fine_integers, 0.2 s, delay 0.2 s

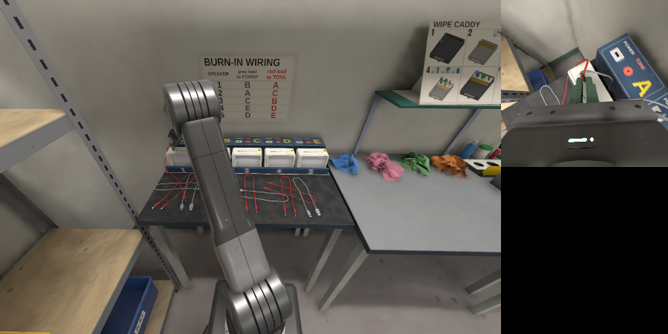R 675 402 157, 24 56 -79, 92 -40 0, 6. Base. Head 3 38. Camera -82 6 623, 79 4 -62, 5 -100 0
67523,40240,15731,-22405,-14726,-7596,625,0,0,0,521,6623

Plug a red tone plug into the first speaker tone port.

67654,40147,14745,-22337,-14739,-7799,42,2,6,3,517,6623
